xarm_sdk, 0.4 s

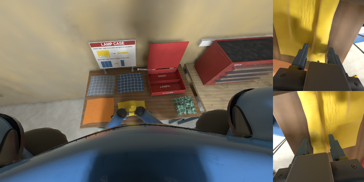R 303 -52 34, 18 0 -98, 98 0 18, 52. L 302 87 34, 19 0 -98, -98 0 -19, 52. Base. Head -6 63. Camera 93 -6 920, 45 -5 -89, -10 -99 0
right.set_servo_cartesian([302.9, -52.5, 34.0, 169.4, 0.1, 90.1])
right.set_gripper_position(469)
left.set_servo_cartesian([302.4, 86.7, 34.5, -169.2, 0.2, -90.0])
left.set_gripper_position(467)
base.move(0.0, 0.0, 0.0)
head.move(-5.8, 62.9)

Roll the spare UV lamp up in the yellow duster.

right.set_servo_cartesian([303.8, -53.0, 23.7, 166.9, 0.1, 90.1])
left.set_servo_cartesian([302.8, 86.8, 24.1, -166.9, 0.0, -90.0])
